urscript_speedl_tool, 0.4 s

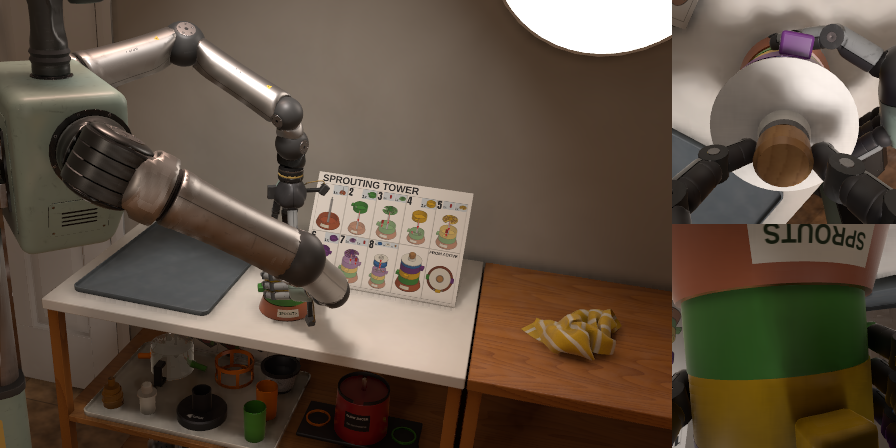R -68 851 1617, -45 34 82, -88 0 -48, 104, tips 0 -63 146, 23 57 147, 0 58 147, -23 58 147. L -71 738 1628, 0 100 1, 24 1 -97, 30, tips 0 24 145, 23 -78 145, 0 -23 146, -23 -86 142. Base. Camera 937, 2 39 92, 100 -6 0

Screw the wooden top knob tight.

speedl(in_tool([0.000, 0.000, 0.000, 0.00, 0.00, 0.00]), a=5) # right
rq_move(76) # right
set_thumb([0.000, 0.000, 0.000]) # right
set_index([0.000, 0.000, 0.000]) # right
set_middle([0.000, 0.000, 0.000]) # right
set_ring([0.000, 0.000, 0.000]) # right
speedl(in_tool([0.002, 0.000, -0.001, 0.00, 0.01, 1.02]), a=5) # left
rq_move(224) # left
set_thumb([0.000, 0.000, 0.000]) # left
set_index([0.000, 0.000, 0.000]) # left
set_middle([0.000, 0.000, 0.000]) # left
set_ring([0.000, 0.000, 0.000]) # left
set_base([0.000, 0.000, 0.000])
